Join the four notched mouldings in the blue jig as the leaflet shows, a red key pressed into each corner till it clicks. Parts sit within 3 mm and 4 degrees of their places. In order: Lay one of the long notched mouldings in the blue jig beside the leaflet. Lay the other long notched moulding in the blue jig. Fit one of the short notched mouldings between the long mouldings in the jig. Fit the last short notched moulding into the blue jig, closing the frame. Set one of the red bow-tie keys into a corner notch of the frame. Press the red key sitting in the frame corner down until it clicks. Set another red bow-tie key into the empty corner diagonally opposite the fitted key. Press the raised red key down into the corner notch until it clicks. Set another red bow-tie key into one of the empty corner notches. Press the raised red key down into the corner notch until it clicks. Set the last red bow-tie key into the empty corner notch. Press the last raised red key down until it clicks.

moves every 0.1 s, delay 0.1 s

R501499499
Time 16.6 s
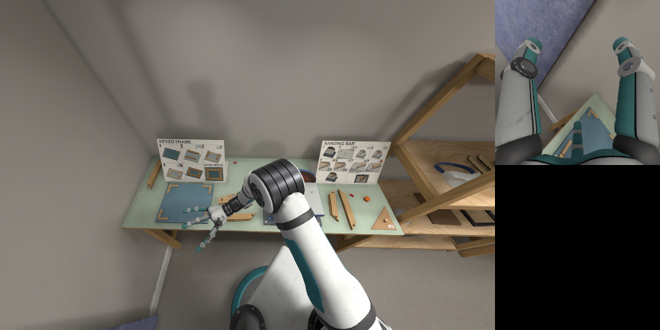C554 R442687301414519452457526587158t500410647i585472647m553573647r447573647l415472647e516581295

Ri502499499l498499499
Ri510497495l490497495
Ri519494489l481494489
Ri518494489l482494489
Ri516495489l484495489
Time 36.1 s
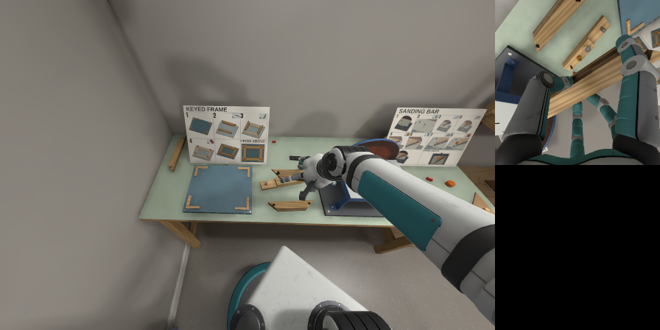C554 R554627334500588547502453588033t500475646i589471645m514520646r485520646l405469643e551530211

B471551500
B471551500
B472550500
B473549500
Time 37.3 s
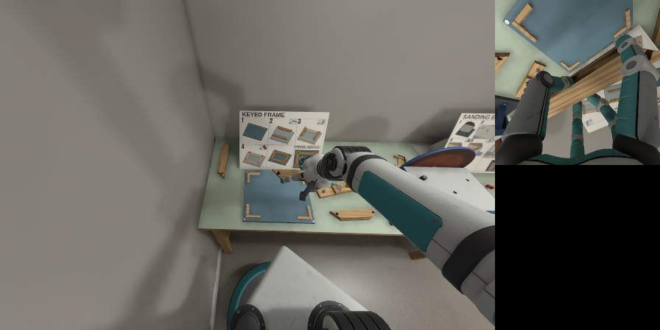C554 R554627334500588547503453588033t500475646i589471645m515520646r485520646l405469643e552530211

B486525500
B488521500
B490518500
B492514500
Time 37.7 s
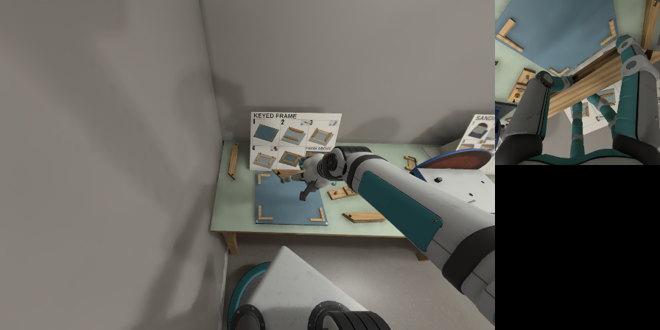C554 R554627334500588547503453588033t500475646i589471645m515520646r485520646l405469643e553530211

B495510500
B497505500
hold
hold
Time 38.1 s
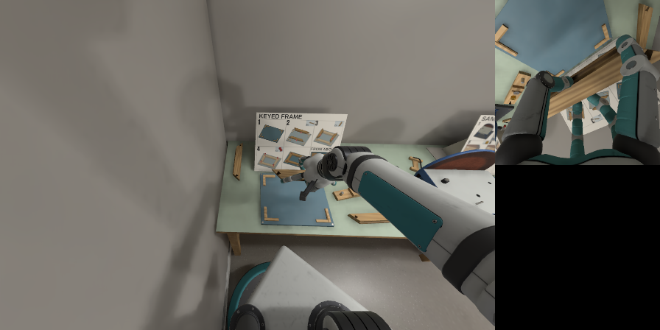C554 R554627334500588547502453588033t500475646i589471645m515520646r485520646l405469643e554530211

hold
hold
R500499516497500500500
R501500533494500500500
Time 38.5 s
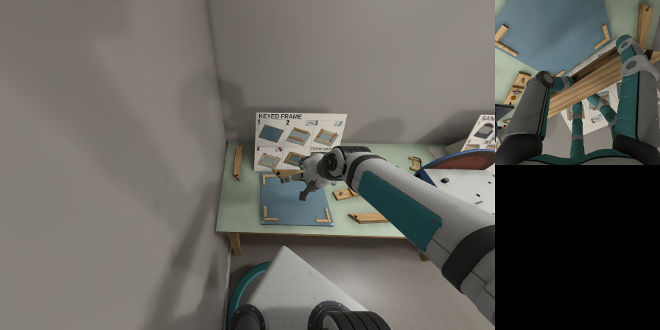C553 R554627335500588547502453588033t500475646i589471645m515520646r485520646l405469643e554530214

R501506543490500500500
R501514542489500500500t500515492m502489496r497491497
R501528533492500500500
R501540521495500501500
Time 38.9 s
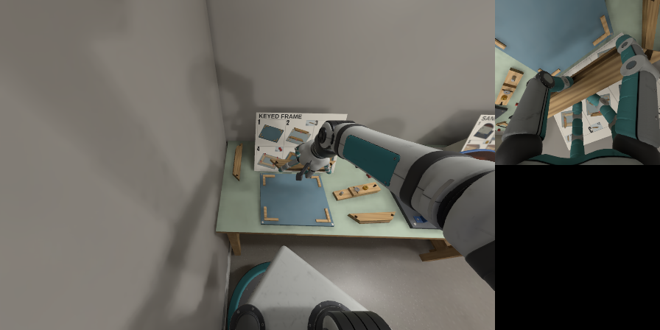C554 R554631351500594533502467594033t500475646i589471645m515520646r485520646l405469643e554530240

R501545512494500501500
R501544509491501500500
R500540507488500500500
R500535505485500500500
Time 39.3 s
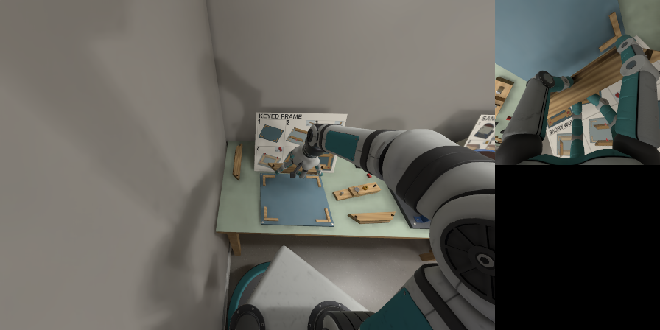C554 R554651357500598522503478598034t500475646i589471645m515520646r485520646l405469643e554536259

R500532504485500500500
R500532504488500500500
R500528502493500500500
R500521501497500500500
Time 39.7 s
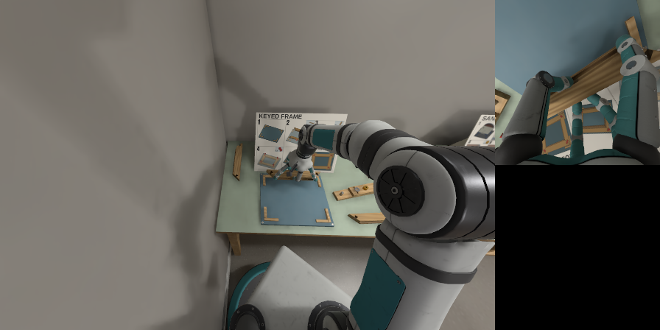C554 R554666359499600502503498600034t500475646i589471645m515520646r485520646l405469643e554545275

R500512499
R500507499500500500500
R501503499
hold
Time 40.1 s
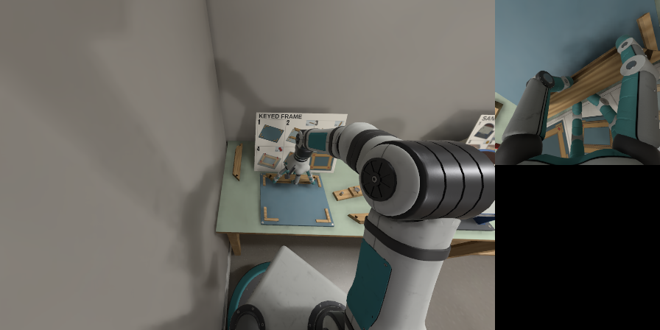C554 R554671359500600500503500600034t500475646i589471645m515520646r485520646l405469643e554547278

R500499499
hold
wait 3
R501500499499500499500
R501501499499500498500
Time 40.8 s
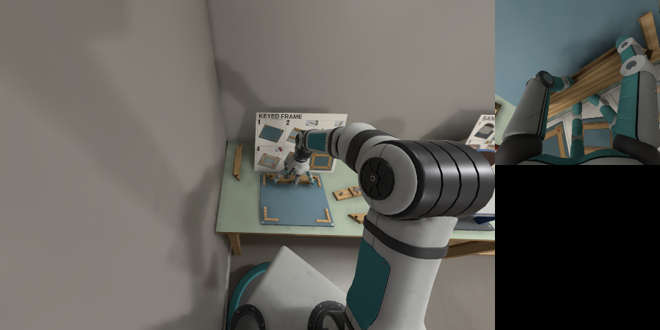C554 R554672359500600499503501600034t500475646i589471645m515520646r485520646l405469643e554547278

R500503499
R500504499500500499500
R500504499
R500503499
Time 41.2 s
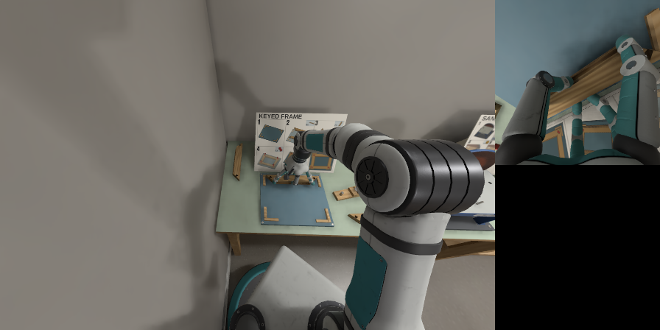C554 R554674359502600499503501600034t500475646i589471645m515520646r485520646l405469643e554548279

R500502499
R500502499
Rt500515493m502489497r499491498
R501500499
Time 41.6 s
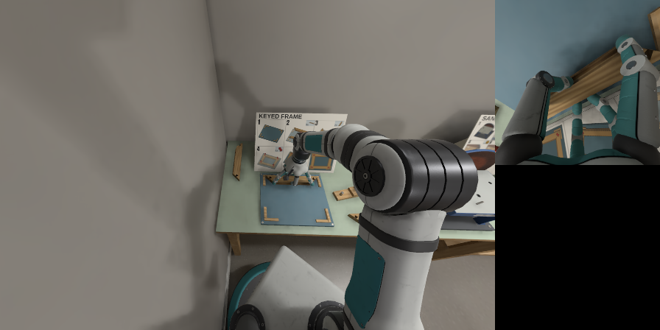C554 R554675360502600499503501600034t500475646i589471645m515520646r485520646l405469643e554549280

hold
hold
R500500498
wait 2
Rt500508496m500495498r499496498l498499499
R500499498t500499500m500499500r500499500l499500500
Rm501500500r499500500
Rm501500500r499500500
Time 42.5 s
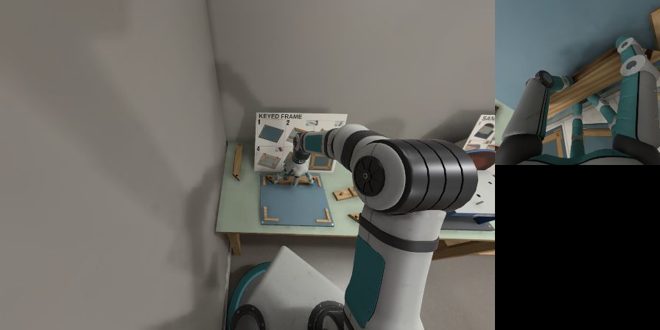C554 R554675359502600499503501600036t500473647i589471645m515521646r485521646l406469644e554549280

R500499499t500500499m501501500r499501500
R500495499t500499500i502500499m502501500r499501500l498499499
R499478499503498500500t500495500i506498497m504504500r496505500l495498496
R497458500507496500500t500492500i512496494m505506500r495506500l490497493
R492443501513492500500t500494500i517494490m503505500r496505500l486496490
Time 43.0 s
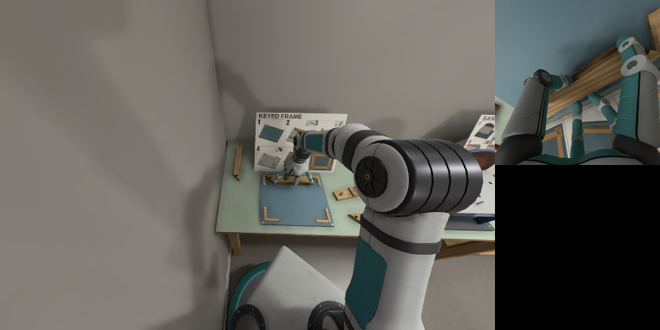C554 R554669359502600502501498600043t500470647i592470643m518523646r483524646l404469642e553544274

R488438502518488499500t500498500i515495490l487496490
R487438502521485498500i511496491r500501500
R487439502523483497500l495498495
R486439503521482496500i504499496
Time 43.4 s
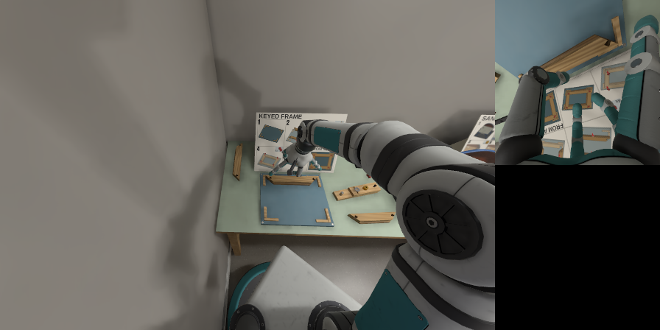C554 R549644362501596529482472594052t500466647i610464632m520527646r480527647l390464632e553533251

R485438504518482495500l498499498
R482438506513481494500l496499496
R478440508508480493500l496499496
R472444512504479492500
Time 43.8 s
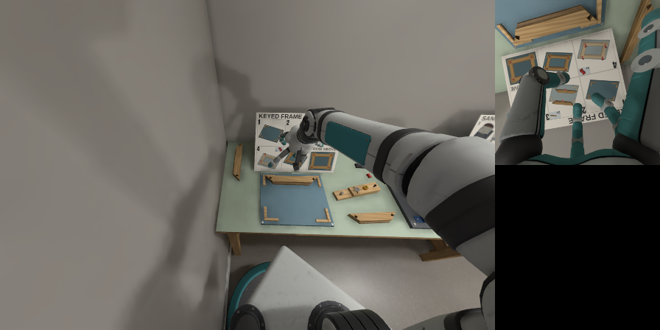C554 R542617365497586550455454576052t500466647i612464629m520527646r480528647l389464631e553530237

R466450515502478491500l497499497
R457462518503476491500l498499498
R449476521503475491500l497499497
R444491523504475491500
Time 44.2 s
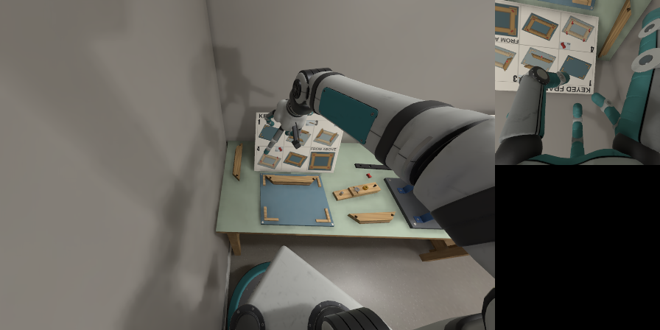C554 R525598373491585552426459554052t500466647i613464629m520527646r480528647l389464631e550531242

R442502524504476492500
R444512523504477493500
R448521522504479493500
R459537517503482494500
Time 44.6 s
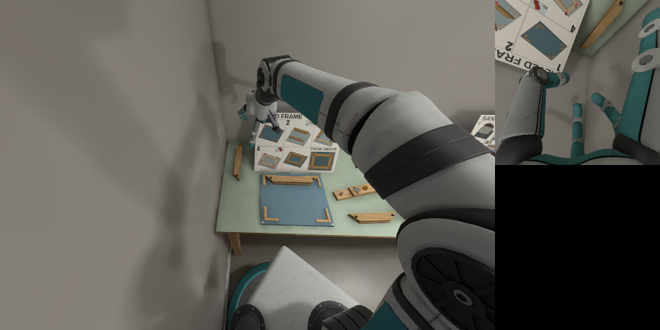C554 R501601383484584551408468523052t500466647i613464629m520527646r480528647l389464631e543536256

R471551511501485494500
R483559506498488494500
R490563504496491494500
R495564503493495495500
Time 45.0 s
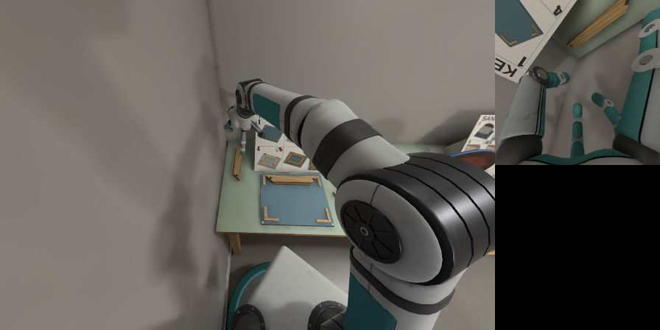C554 R489623388482587547403478503052t500466647i613464629m520527646r480528647l389464631e537543268

R497563501491498496500
R498560500491500497500
R499556500493500498500
R500545499496500498500
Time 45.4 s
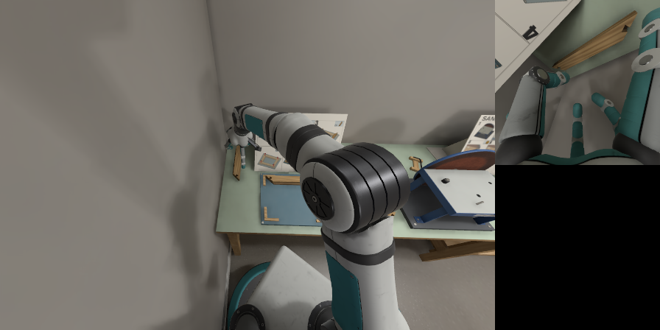C554 R487650388486593535401484502052t500466647i613464629m520527646r480528647l389464631e532553280

R500531499498500499500
R500516498
R500507498
hold
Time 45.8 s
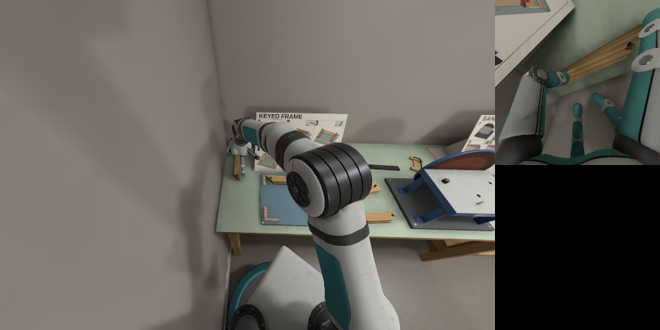C554 R487662388487594532401485503052t500466647i613464629m520527646r480528647l389464631e530557284

hold
hold
R499503504494500497500
R497508508488500495500
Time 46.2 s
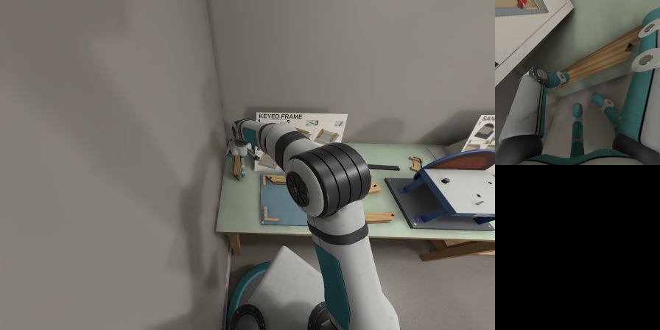C554 R487663389488595529401487503052t500466647i613464629m520527646r480528647l389464631e529559286

R496514509485500494500
R497516507484500494500
R498519504485500494500
R499522503488500495500
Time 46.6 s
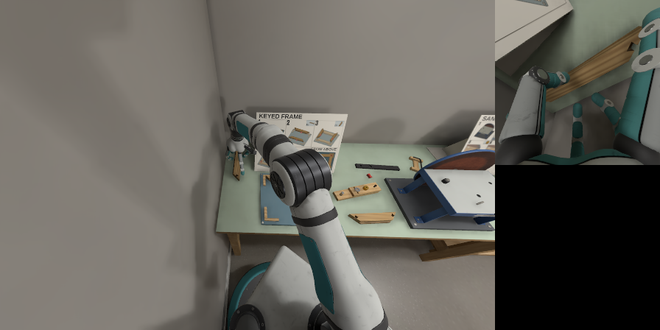C554 R486671392497600506400497505052t500466647i613464629m520527646r480528647l389464631e525577297

R499520501493500497500
R500516499
R500509498
R500505498
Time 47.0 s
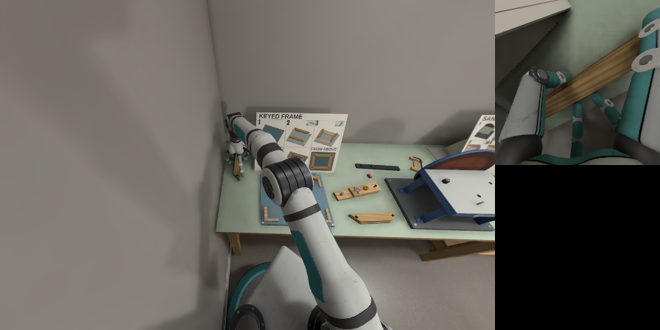C554 R486678392500600500400500505052t500466647i613464629m520527646r480528647l389464631e523586301

hold
R500500499
hold
hold
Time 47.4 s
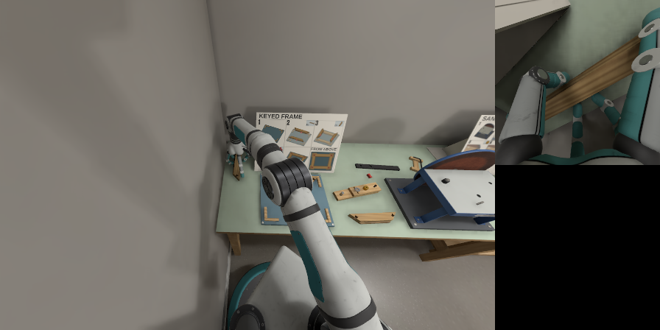C554 R486679392500600500400500505052t500466647i613464629m520527646r480528647l389464631e523587301

hold
R501497498
R501496499
hold
hold
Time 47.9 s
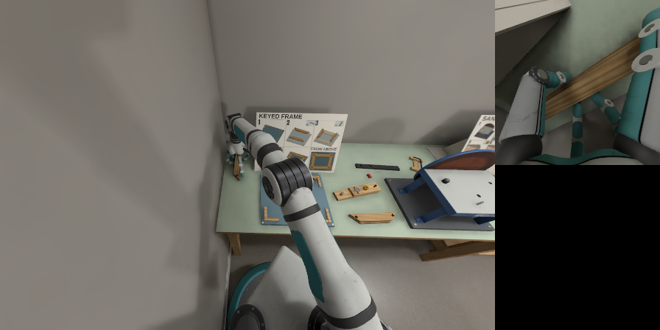C554 R486678392500600500400500505052t500466647i613464629m520527646r480528647l389464631e523587301

R500498498500499500500
hold
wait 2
R500499499t500503500m498498500r502497500l499499498
Rt500507500m496495500r504494500
